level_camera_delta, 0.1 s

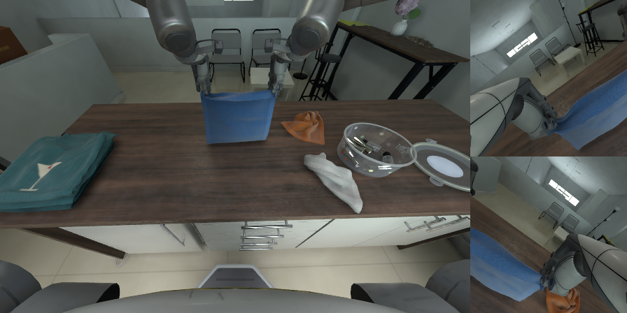R 131 251 537, -4 99 10, -6 -11 99, 0, tips 16 36 133, 24 50 134, 5 51 135, -11 51 132. L -99 252 529, 3 99 11, 0 11 -99, 0, tips 16 -35 134, 24 -51 135, 8 -53 136, -11 -51 132. Base. Head 0 49. Camera 1379, 0 75 66, 100 0 0

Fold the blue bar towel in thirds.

R502523477499500500500t505540480i494479488m500488492 L501523477499500500500t505459480i494522488m498513492r500500500 B500500500 E500500
